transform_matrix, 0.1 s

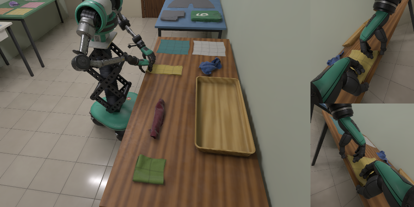R 347 -118 789, 20 16 -97, 76 59 25, 28, tips 16 27 124, 21 69 125, 4 70 125, -13 66 122, -28 68 109. L 351 -15 789, 19 -15 -97, -76 60 -24, 33, tips 15 -24 124, 21 -71 125, 4 -72 125, -13 -69 121, -27 -71 109. Base. Camera 644 -1497 1680, -13 74 -66, 99 14 -3
right matrix: -0.615 0.764 0.196 0.347 0.789 0.595 0.157 -0.118 0.003 0.251 -0.968 0.789; gripper: 0.028; thumb: 0.016 0.027 0.124; index: 0.021 0.069 0.125; middle: 0.004 0.070 0.125; ring: -0.013 0.066 0.122; little: -0.028 0.068 0.109
left matrix: -0.616 -0.764 0.192 0.351 -0.788 0.598 -0.147 -0.015 -0.002 -0.242 -0.970 0.789; gripper: 0.033; thumb: 0.015 -0.024 0.124; index: 0.021 -0.071 0.125; middle: 0.004 -0.072 0.125; ring: -0.013 -0.069 0.121; little: -0.027 -0.071 0.109
base: 0.000 0.000 0.000

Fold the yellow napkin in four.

right matrix: -0.615 0.759 0.213 0.346 0.789 0.592 0.167 -0.117 0.001 0.271 -0.963 0.788; gripper: 0.025; thumb: 0.015 0.028 0.124; index: 0.021 0.067 0.125; middle: 0.004 0.068 0.125
left matrix: -0.616 -0.759 0.212 0.349 -0.788 0.594 -0.164 -0.017 -0.002 -0.268 -0.963 0.788; gripper: 0.029; thumb: 0.015 -0.026 0.124; index: 0.021 -0.068 0.125; middle: 0.004 -0.070 0.125; ring: -0.012 -0.067 0.121; little: -0.028 -0.069 0.109
